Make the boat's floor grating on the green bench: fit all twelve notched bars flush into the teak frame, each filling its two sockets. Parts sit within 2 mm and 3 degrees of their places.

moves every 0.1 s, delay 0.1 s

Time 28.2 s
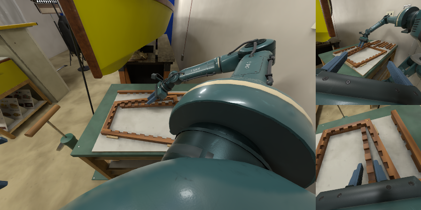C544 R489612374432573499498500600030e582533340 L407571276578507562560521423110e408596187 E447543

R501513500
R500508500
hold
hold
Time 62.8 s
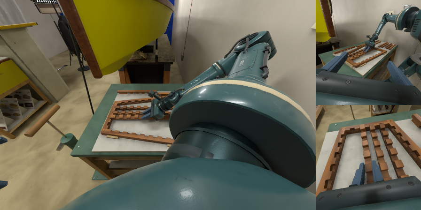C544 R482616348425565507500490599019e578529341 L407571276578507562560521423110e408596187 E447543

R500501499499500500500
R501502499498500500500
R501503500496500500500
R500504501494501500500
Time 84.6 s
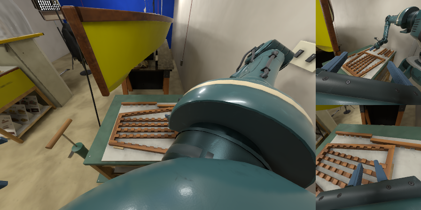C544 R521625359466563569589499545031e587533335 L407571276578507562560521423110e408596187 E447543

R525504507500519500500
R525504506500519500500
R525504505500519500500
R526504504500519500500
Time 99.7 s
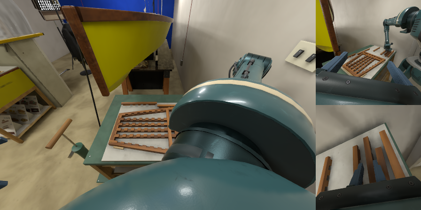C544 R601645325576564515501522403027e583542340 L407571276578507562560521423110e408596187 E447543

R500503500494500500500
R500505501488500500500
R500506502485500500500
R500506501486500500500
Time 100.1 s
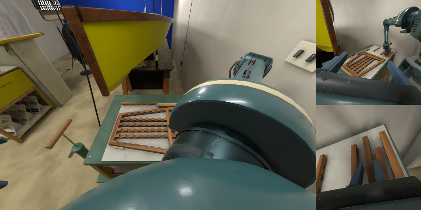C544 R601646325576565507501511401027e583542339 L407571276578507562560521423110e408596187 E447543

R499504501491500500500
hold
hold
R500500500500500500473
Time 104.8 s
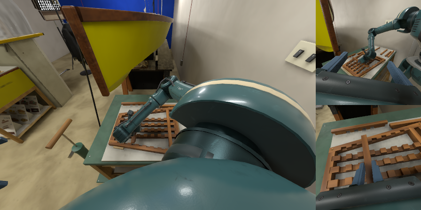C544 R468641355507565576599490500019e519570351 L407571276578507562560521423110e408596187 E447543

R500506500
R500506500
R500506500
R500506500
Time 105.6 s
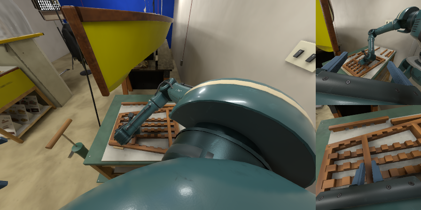C544 R468645355507565576599490500019e518572350 L407571276578507562560521423110e408596187 E447543

R499501500
R499501500500500501500
R499501500500500502500
R500503500500500505500
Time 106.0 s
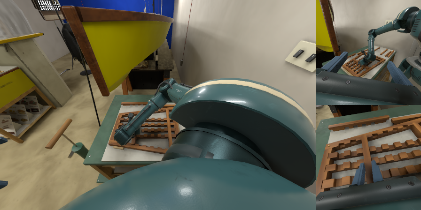C544 R467646355506565576600490500019e518572350 L407571276578507562560521423110e408596187 E447543

R500504500500500506500
R500505500500500506500
R500505500500500505500e502500500
R500503499500500503500e500499500
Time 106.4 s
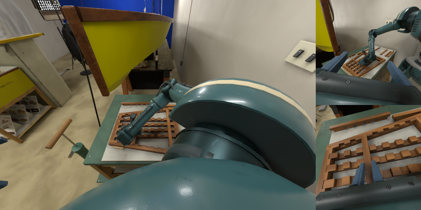C544 R468648355501565576600498500019e520573350 L407571276578507562560521423110e408596187 E447543

R500501500
hold
hold
R500501500500500500510
R500501500500500500508
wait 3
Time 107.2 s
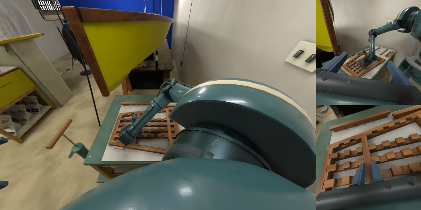C544 R468648355500565576600500500019e520573350 L407571276578507562560521423110e408596187 E447543

hold
hold
hold
R500497500
R500492500
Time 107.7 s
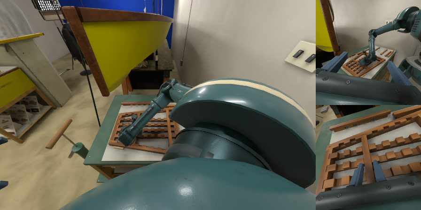C544 R468649355500565576600500500027e520573350 L407571276578507562560521423110e408596187 E447543

R504483499500502500500
R512473497500505500500
R524472494500509500500
R538482491500514500500
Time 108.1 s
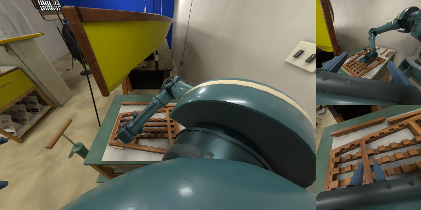C544 R471640354503565576600501495027e522570351 L407571276578506562560521423110e408596187 E447543

R548492488500518500500
R552498486501520499500
R553500486501520499500e520504499
R553501486500520500500e520498501
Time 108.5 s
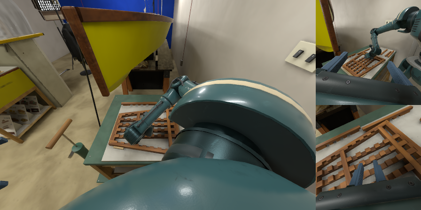C544 R491637348523565572595500470027e531570352 L407571276578506562560521423110e408596187 E447543

R552500485500520500500e517493503
R552500485500520499500e516490503
R552500485500520499500e520491501
R551501484500520500500e526494499
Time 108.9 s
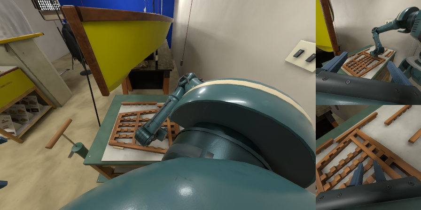C544 R514636342543565563582501443027e539568353 L407571276578506562560521423110e408596187 E447543

R552501483500520500500e530494497
R551500484499520499500
R550500484499520499500
R550501483500520500500
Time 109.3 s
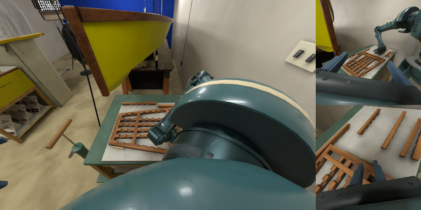C544 R536636335560565547562500422027e552565352 L407571276578507562560521423110e408596187 E447543

R550500483500520500500
R550500483500520500500
R550500483499520500500
R550500483499520500500
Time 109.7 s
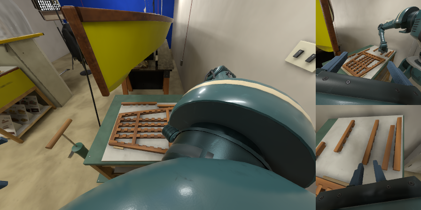C544 R558637328571565528537501407027e567558348 L407571276578506562560521423110e408596187 E447543

R549500483500520500500
R548500482500520500500
R543502484500517500500
R535504488499514500500
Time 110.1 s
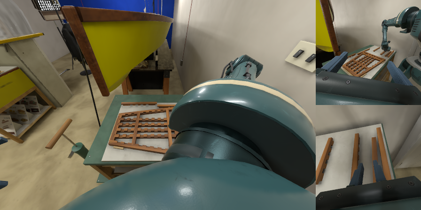C544 R581637320576565504505501400027e581543341 L407571276578506562560521423110e408596187 E447543

R523507492499510500500
R511510496500505500500
R503509498
R500505500
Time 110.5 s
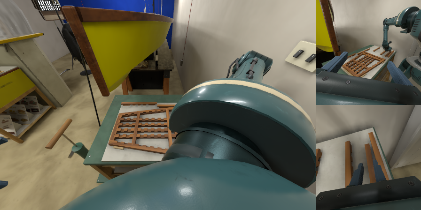C544 R588640317576565497496500400027e582541340 L407571276578507562560521423110e408596187 E447543

hold
hold
R499502500506500500500
R499505499513500499500
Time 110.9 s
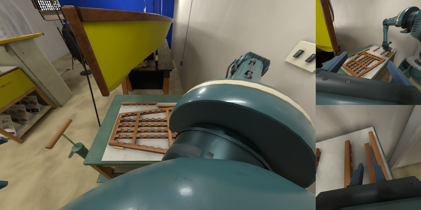C544 R588641318576565498496501400027e582542340 L407571276578507562560521423110e408596187 E447543

R500507498515500499500
R500506498514500500500
R500506499509500500500
R499506500
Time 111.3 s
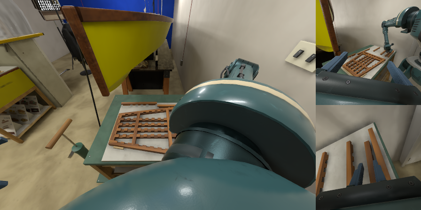C544 R587643317576564511496522402027e579548343 L407571276578507562560521423110e408596187 E447543

R500504500
R500503500499500500500
R500504501494500500500
R500506501488500500500
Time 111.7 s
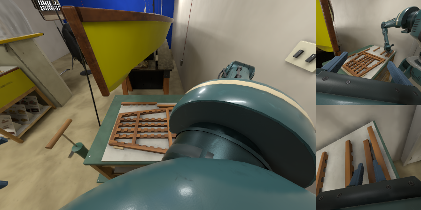C544 R587645317576564511496521402027e577551343 L407571276578507562560521423110e408596187 E447543

R500506501485500501500
R500506502486500501500
R500504501491500501500
hold
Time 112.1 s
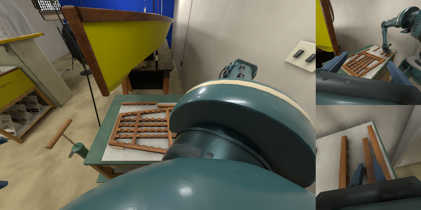C544 R587648317576565498496501400027e578549343 L407571276578507562560521423110e408596187 E447543

hold
R500500500500500500473
hold
hold
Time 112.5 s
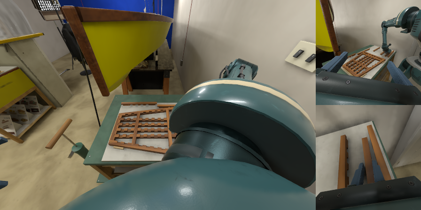C544 R588648317576565497496500400019e578548343 L407571276578507562560521423110e408596187 E447543

hold
R500499500
R500494500
R499488500
R496478501500499499500
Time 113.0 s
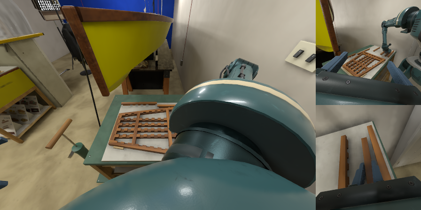C544 R587646317576565497496500400019e579546342 L407571276578507562560521423110e408596187 E447543

R490470503500496499500
R475475508499491500500
R460485512499486500500
R451494515499483499500
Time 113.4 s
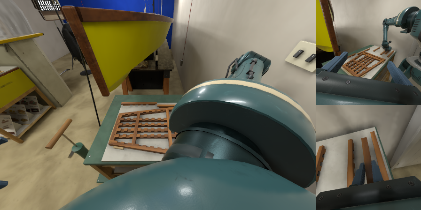C543 R582637319576565502503500400019e581542341 L407571276578506562560521423110e408596187 E447543

R447499517499482499500
R445500516499481500500e463531518
R445500516499481500500
R445500517500482500500
